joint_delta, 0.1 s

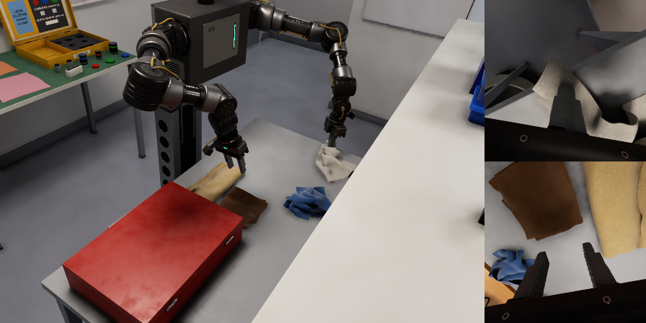R joints 98 52 -118 127 -54 -14 -108, 438 -273 142, 17 21 -96, -99 6 -16, 47. L joints 86 26 -125 78 -54 3 18, 565 273 17, 1 0 -100, 80 -60 0, 0. Torso joints 795. Base. Camera 1027 -1113 941, -45 66 -60, 80 60 7

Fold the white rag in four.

R500499500500499500501500 L498499499497500501499501 B500500500
